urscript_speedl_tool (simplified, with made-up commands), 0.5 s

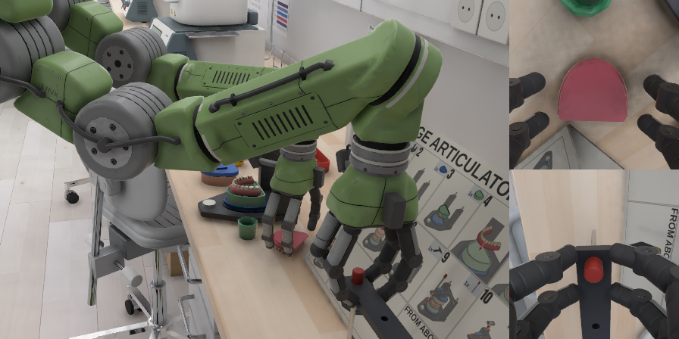R 137 386 550, 0 100 0, 96 0 28, 21, tips 18 -19 145, 18 19 145, -18 19 145, -18 -19 145. L 85 515 888, 0 100 0, 48 0 88, 77, tips 19 46 147, 18 -46 146, -18 -47 146, -18 46 146. Base. Camera 1396, 2 41 91, 100 -4 0

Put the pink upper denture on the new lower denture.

right: speedl(in_tool([0.000, 0.000, 0.000, 0.00, 0.00, 0.00]), a=5)
right: rq_move(242)
right: set_thumb([0.000, 0.000, 0.000])
right: set_index([0.000, 0.000, 0.000])
right: set_middle([0.000, 0.000, 0.000])
right: set_ring([0.000, 0.000, 0.000])
left: speedl(in_tool([0.000, 0.002, 0.017, 0.00, 0.00, 0.00]), a=5)
left: rq_move(101)
left: set_thumb([0.000, 0.000, 0.000])
left: set_index([0.000, 0.000, 0.000])
left: set_middle([0.000, 0.002, 0.000])
left: set_ring([0.000, 0.000, 0.000])
set_base([0.000, 0.000, 0.000])
